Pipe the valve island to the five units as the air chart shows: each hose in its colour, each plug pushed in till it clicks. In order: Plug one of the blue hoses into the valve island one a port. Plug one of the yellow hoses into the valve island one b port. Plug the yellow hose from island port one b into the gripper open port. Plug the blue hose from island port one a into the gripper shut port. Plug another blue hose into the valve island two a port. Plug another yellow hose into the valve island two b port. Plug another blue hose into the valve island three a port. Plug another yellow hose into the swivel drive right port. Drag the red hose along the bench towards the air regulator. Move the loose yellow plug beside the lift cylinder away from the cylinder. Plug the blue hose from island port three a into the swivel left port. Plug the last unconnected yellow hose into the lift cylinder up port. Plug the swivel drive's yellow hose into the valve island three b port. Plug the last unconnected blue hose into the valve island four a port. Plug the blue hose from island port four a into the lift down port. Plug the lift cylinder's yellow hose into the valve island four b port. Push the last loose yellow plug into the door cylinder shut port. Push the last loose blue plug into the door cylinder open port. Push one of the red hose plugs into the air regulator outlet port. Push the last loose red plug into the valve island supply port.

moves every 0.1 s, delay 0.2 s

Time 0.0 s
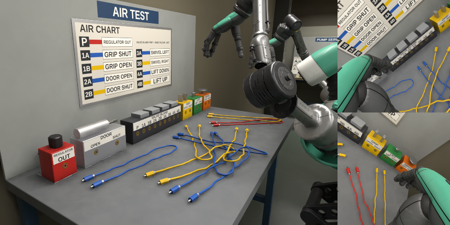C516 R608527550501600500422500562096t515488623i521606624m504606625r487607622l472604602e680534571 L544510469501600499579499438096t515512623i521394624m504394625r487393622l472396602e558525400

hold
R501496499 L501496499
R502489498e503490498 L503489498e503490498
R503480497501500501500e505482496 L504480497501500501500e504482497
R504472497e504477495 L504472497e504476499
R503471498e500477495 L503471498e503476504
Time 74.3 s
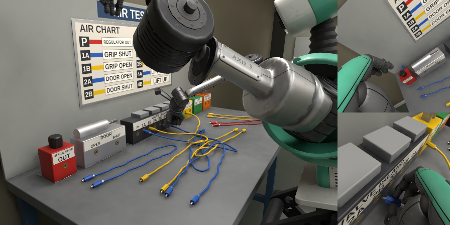C516 R494596526463592510528501596001t518535606i518557608m507544569r490540561l479539555e583523512 L474481411501600499584499445096t515512623i521394624m504394625r487393622l472396602e498496343

Rm500500497r500501497l500500498
hold
R502499500i505478483m500501498l500501498
R512496500499501501500r499501499
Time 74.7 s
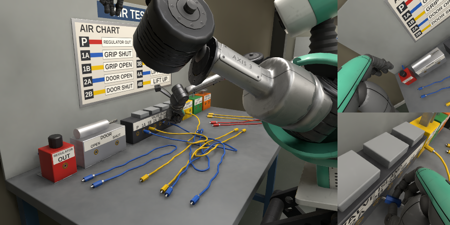C516 R494593526463592510528501596001t518535606i519557608m507544565r491540558l479540553e584522512 L474481411501600499584499445096t515512623i521394624m504394625r487393622l472396602e498496343

R526492501498502501500
R541488506495504502500
R550486512493506502500m500501499r500502499
R549489525491507503500e551493517
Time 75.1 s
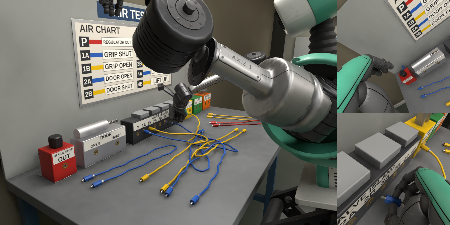C516 R497593526462592510529502596001t518535606i519557608m507544563r490541556l478541551e588521515 L474481411501600499584499445096t515512623i521394624m504394625r487393622l472396602e498496343

R544493537490508503500
R538496545490509504500
R535498548490509505500
R534499550490509505500
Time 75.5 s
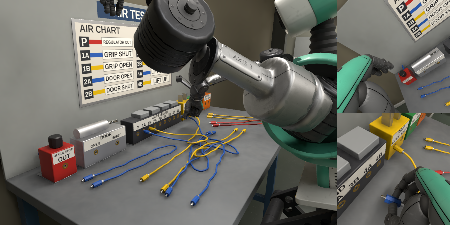C516 R518588536459591503538514591002t518535606i519557608m507545562r490543556l478541551e609519522 L474481411501600499584499445096t515512623i521394624m504394625r487393622l472396602e498496343

R534499551490509505500
R533499550491510506500
R530501550491509506500
R517508546493507505500e503502500
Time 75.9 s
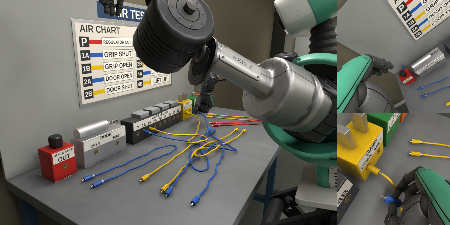C516 R530587553453588497547528584002t518535606i519557608m507546562r490543556l478541551e625522523 L474481411501600499584499445096t515512623i521394624m504394625r487393622l472396602e498496343

R503514541495505504500
R491515528498503502500
R487513516
R489507506
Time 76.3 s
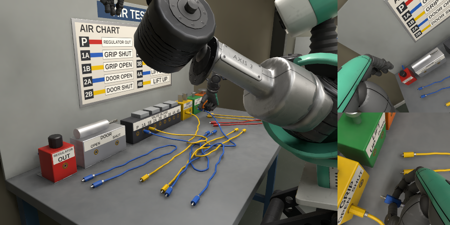C516 R539590574445583492554542573002t518535606i519557608m507546562r490543556l478541551e628524523 L474481411501600499584499445096t515512623i521394624m504394625r487393622l472396602e498496343

hold
hold
hold
R496501502
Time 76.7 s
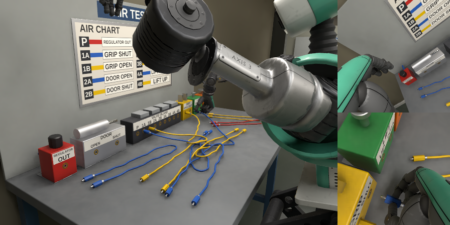C516 R536594579445583492554543572002t518535606i519557608m507546562r490543556l478541551e622525524 L474481411501600499584499445096t515512623i521394624m504394625r487393622l472396602e498496343

R491503504
R489503506
R491501505
R494500504
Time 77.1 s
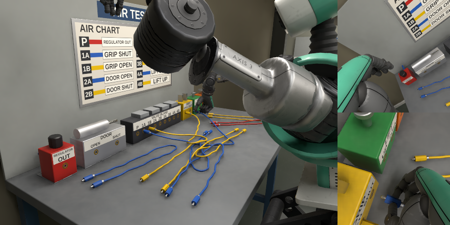C516 R534594579445583492554543572002t518535606i519557608m507546562r490543556l478541551e619525524 L474481411501600499584499445096t515512623i521394624m504394625r487393622l472396602e498496343

R496499503500500501500
R497499503
R498498502
R498498502
